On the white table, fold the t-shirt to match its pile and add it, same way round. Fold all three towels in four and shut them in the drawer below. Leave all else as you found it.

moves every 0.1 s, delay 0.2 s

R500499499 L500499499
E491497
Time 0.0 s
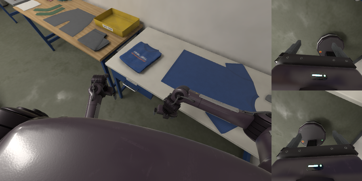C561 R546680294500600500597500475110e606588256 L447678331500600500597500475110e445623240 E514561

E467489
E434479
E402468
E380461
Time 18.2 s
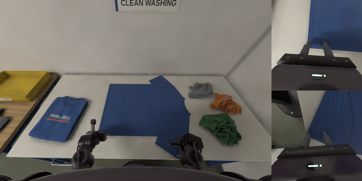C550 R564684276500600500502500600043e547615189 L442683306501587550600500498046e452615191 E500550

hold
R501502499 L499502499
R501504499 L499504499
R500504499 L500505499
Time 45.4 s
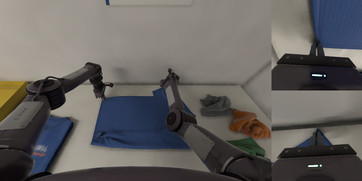C550 R562669397500589546600500499004e544601286 L436670364500600497499497400004e421571299 E500550

hold
hold
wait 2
Re509502500
Re514506497
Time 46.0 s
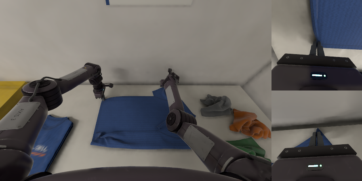C550 R562669396500589546600500499004e544601285 L436670363500600497499497400004e420571299 E500550

Re515506497
Re515504498
R501498494 L500500495501500500500
R501490488500500500500e503513488 L500496492502500500500
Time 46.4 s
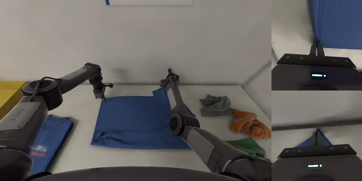C550 R562669396501589546600500499004e550604283 L436670363500600497499497400004e420571299 E500550

R500483484501500500500e499516483 L499492490503500500500
R500479482502500500500 L499489490504500500495
R499479482502500500500 L500488491504500500500
R500481483 L501489492504500500500
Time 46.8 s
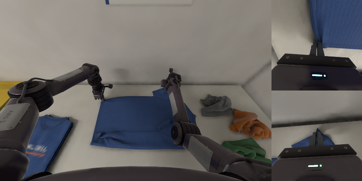C550 R562663390501588547600500499004e549611274 L436667360500600501499501400003e410570295 E500550

R501485488501500500500 L501492494503500500500
R501493494
hold
L501499499
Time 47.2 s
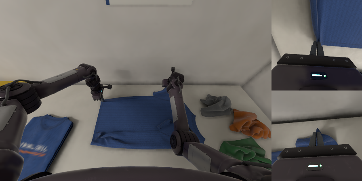C550 R562657386501588548600500499004e548615270 L436664358500600505499505400003e405569293 E500550

hold
hold
hold
hold
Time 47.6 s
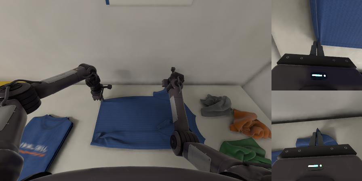C550 R562657386501588548600500499004e548615270 L436664358500600505499505400003e405568292 E500550

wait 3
R500500500 L500500500
L500500501
hold
L501499499
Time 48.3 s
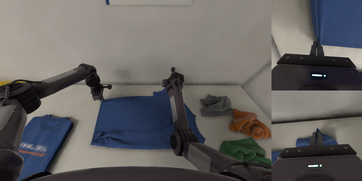C550 R562657386501588548600500499004e548615270 L436664358500600505499505400003e405569293 E500550

hold
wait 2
R501499499e506499502
Re514501500
Re518501500
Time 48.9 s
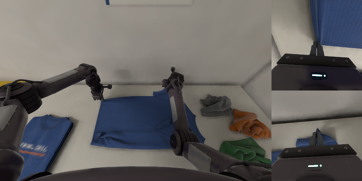C550 R562657386501588548600500499004e549615270 L436664358500600505499505400003e405569293 E500550

Re519500500
Re518499502
Re518497503
Re518496504
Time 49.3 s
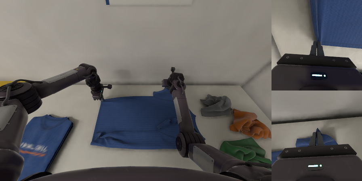C550 R562657386501588548600499499004e557616268 L436664358500600505499505400003e405569293 E500550

R500491489501500501500e513502495 L500496495502500500500
R500479474502500501500 L501492491504500500500
R500470464 L500488487505500500500
R500468462502500500500 L499487486505500500500
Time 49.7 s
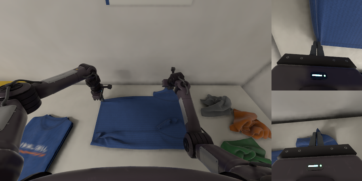C550 R562654382501587549600500499004e562618263 L436664357500600507499507400003e401568290 E500550

R500469464502500500500 L499489487505500500500
R500471464502500500500 L501490489505500500500
R500475466502500500500 L501491489506500500500
R501480468502500501500 L500493488506500500500
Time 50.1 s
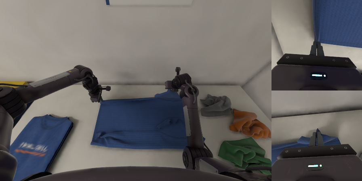C550 R562641367501585552600500499004e558624252 L436659353500599515499515401003e394566285 E500550

R501483469502500501500 L500494487505500500500
R500485469502500500500 L500494488505500500500
R500485469502500500500 L500495488505500500500
R501485469502500500500 L501495488505500500500
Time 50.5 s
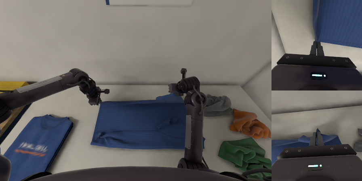C550 R562632353500583555600500499004e551626242 L436656348500597523499523403003e387566279 E500550

R501493468502500500500 L501497488506500500500
R501506468502500500500 L501501488506500500500
R501515468502500500500 L501504488506500500500
R501517468502500500500 L501504488506500500500
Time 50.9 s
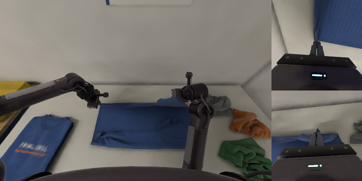C550 R562628340501581558600500499004e544626229 L436655343500595531499531405003e383565273 E500550

R501517467502500500500 L501504488506500500500e492498489
R501517467502500500500 L500504488507500500500
R501520469502500500500 L500505489507500500500
R500526473502500501500 L501507490506500500500
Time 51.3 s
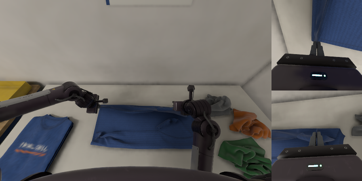C550 R562636326501580561600500499004e545623208 L436657338500592539499539408003e379565268 E500550

R501530475e533481457 L501508492505500500500
R501530475501500500500e532478460 L501508492505500500500
R501530475502500500500 L501508492506500500500
R500530474 L501507492506500500500
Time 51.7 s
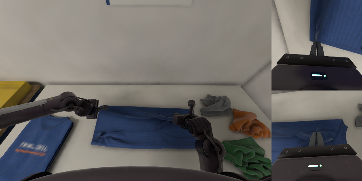C550 R562648314501578562600500499004e557615189 L436661335500588547499547412003e377567264 E500550

R500521481501500500500 L500505493504500500500
R500509491
hold
hold
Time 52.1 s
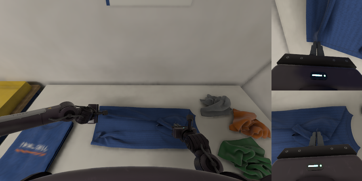C550 R561658306501577564600500499004e559609181 L436663332500585553499553415003e376567261 E500550

hold
R501499499
hold
hold
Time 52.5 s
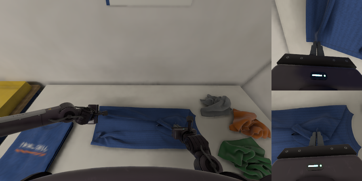C550 R561658305501577564600500499004e558608180 L436664332500585553499553415003e376567261 E500550

hold
R501506497 L501503496
R501513494 L501506492
R500515493 L500508491
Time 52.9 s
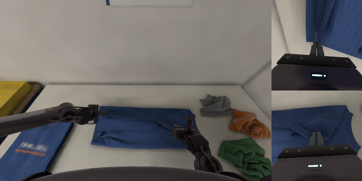C550 R561660305501577564600500499004e558608180 L436665331500585552499552415003e376568261 E500550

R501514494501500500536 L500507491500500500520
R501509496 L500504494499500500500
R500503498500500500500 L501500496498500500500
L501498497498500500500
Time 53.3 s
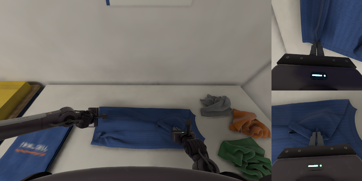C550 R561665303501576565600500499005e558607179 L436667328500586552499552414007e375568260 E500550

R501499499 L501498497497500500500
L501498497497500500500
L501498497497500500500
Re520500501
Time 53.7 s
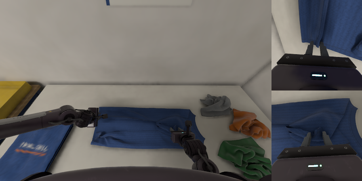C550 R561665303501577564600500499040e558607179 L436667327500588548499548412023e376568261 E500550

Re539497503
Re545495506
Re544493509
Re543492511
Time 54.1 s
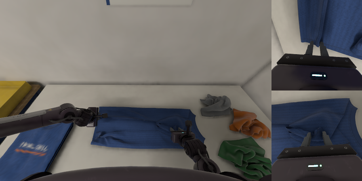C550 R561665303501577564600500499040e572605179 L436666327500588547499547412023e376568261 E500550

Re542490514
Re540490517
Re538489519
Re537487521
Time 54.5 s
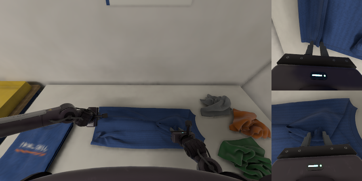C550 R561665303501577564600500499040e590601185 L436666327500588547499547412023e376568261 E500550

Re535486524
R500500499e532486525
Re529486527
Re527486528
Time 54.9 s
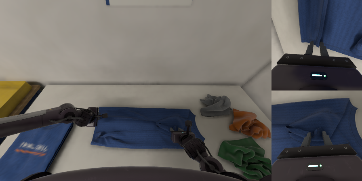C550 R561665303501577564600500499040e606595194 L436667327500588547499547412023e375568261 E500550

Re525485529
Re521485529
Re518486528
Re515487526 L500500499
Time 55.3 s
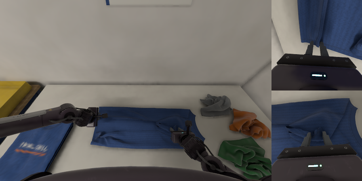C550 R561665303501577564600500499040e617588207 L436666327500588547499547412023e375568261 E500550

Re512488525
Re510489523
Re508490521
Re507490520
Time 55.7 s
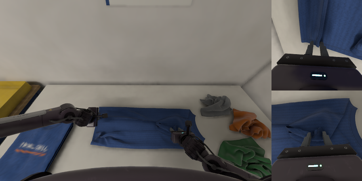C550 R561665303501577564600500499040e623582217 L436667327500588547499547412023e375568261 E500550

Re505492518
Re504493515
Re503493514
Re503493514
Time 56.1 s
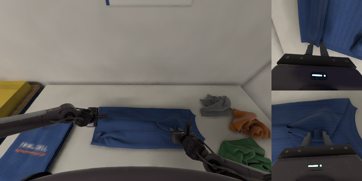C550 R561665303501577564600500499040e625578225 L436667327500588547499547412023e375568261 E500550

Re502495513
Re502495511
R500499497498500500500 L500499495497500500500
R500498494496500500500 L500500490494500500500
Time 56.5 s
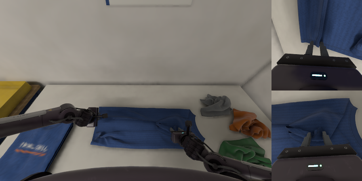C550 R561665303501577564600500499040e626576231 L436667326500589546499546411023e375568261 E500550

R499498493495500500500 L500500488493500500500
R500497494496500500500 L500500488493500500500
R500497493496500500500 L500500488493500500500
R500498493495500500500 L501500488493500500500
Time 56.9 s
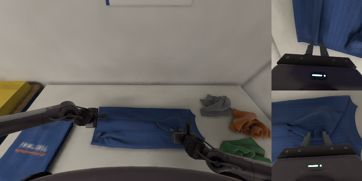C550 R561664301501580559600500499040e627572231 L436667322500593538499538407023e376568262 E500550

R500498493495500500500 L500500488492500500500
R500497494495500500500 L499499488492500500500
R500489499494500500500 L499490491494500500500
R502481503493499501500 L500480494496500500500
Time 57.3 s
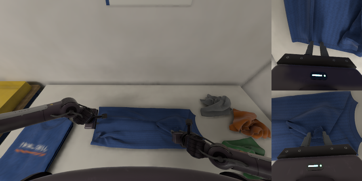C550 R561663298501585553600500499040e628569232 L436667317500596527499527404023e377567263 E500550

R504477505492499500500 L499475496497500500500
R506476505491500500500 L498474496496500500500
R506475506491501500500 L499473496496500500500
R506474507491501499500e495514519 L499472496496500500500
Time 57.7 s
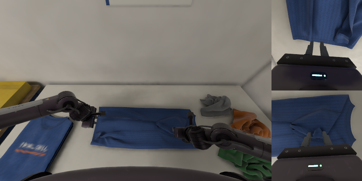C550 R562654301500590543600501500040e629566235 L435657315500598521499521402023e376564263 E500550

R505479505492500499500 L499478496
R502489502
L500498498
hold
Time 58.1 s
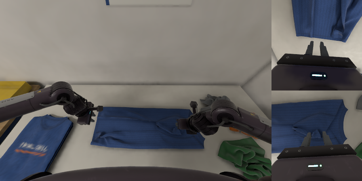C550 R565646303500594534600500499040e627569241 L435648314500598518499518402023e375561262 E500550

R500500499
B496501500
B484505500
L499499498500500500500 B470509499
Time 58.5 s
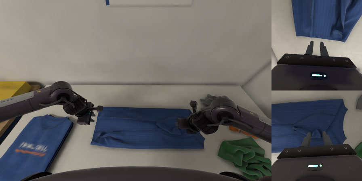C550 R564646302500594534600500499040e627570240 L435648314500598518499518402023e375561262 E500550

B460511498
B460511499
B469509499
B485505499
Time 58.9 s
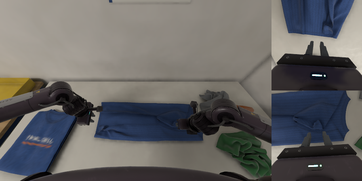C550 R565645302501594534600500499040e628569241 L435648314500598518499518402023e375561263 E500550

hold
hold
hold
hold
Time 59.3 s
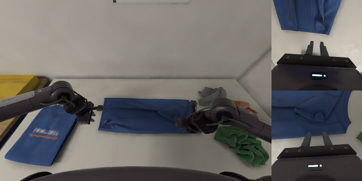C550 R564646303501594534600500499040e627570241 L435649314500598517499517402023e375561263 E500550

hold
hold
hold
hold
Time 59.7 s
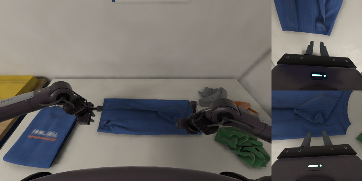C550 R564645303501594534600500499040e627570241 L435648314500598518499518402023e375561263 E500550

hold
R489499507501500500520 L502500497502493498537
R478499515e485532527 L504500494504486496500
R474499518502500500500e481527534 L504501494504484495500
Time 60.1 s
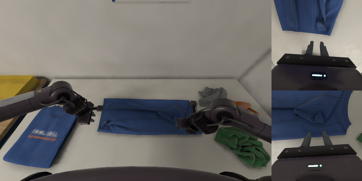C550 R562646304500594534600500499040e626573243 L435648314501598519504518402023e375562262 E500550

R474499519e481517536 L504501495504484494500
R474499519501500500500e481511537 L504501495504484494500
R475499519502500500500e481505535 L505500494504484495500
R475500518e481501534 L505501494504484495500
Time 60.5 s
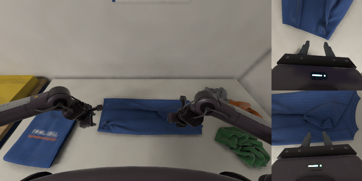C550 R551646313500593536600500499040e618581258 L437649312503597525529523407060e373562258 E500550

R475499518502500500500e480497534 L505501495504484495500
R475499518e480494533 L505501494504484495500
R475499518501500500500e479490532 L504500494504484494500
R475499519502500500500e478489529 L504500494504484494500
